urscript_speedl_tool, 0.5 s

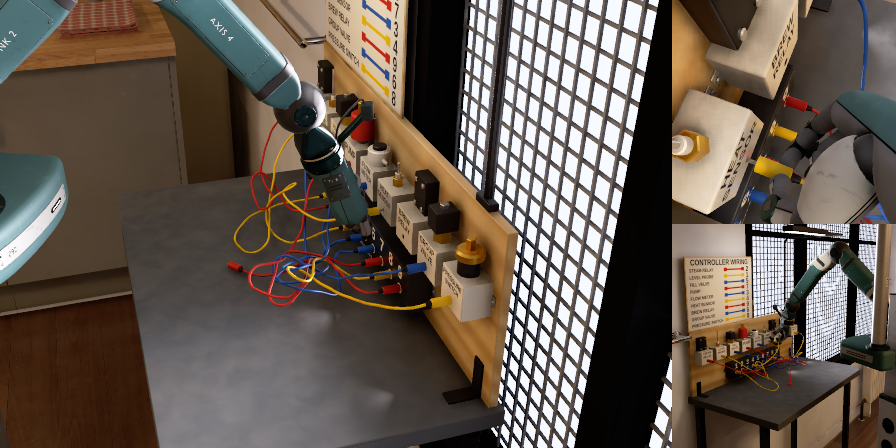R 45 657 1171, 30 68 67, 20 65 -74, 0, tips 18 37 105, 18 58 107, 7 45 63. Base. Camera 808, 0 50 87, 100 0 0

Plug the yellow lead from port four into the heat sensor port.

speedl(in_tool([0.018, -0.002, 0.009, -0.02, -0.01, 0.12]), a=5)
rq_move(255)
set_thumb([0.000, 0.000, 0.000])
set_index([0.000, 0.000, 0.000])
set_middle([0.000, 0.000, 0.000])
set_base([0.000, 0.000, 0.000])
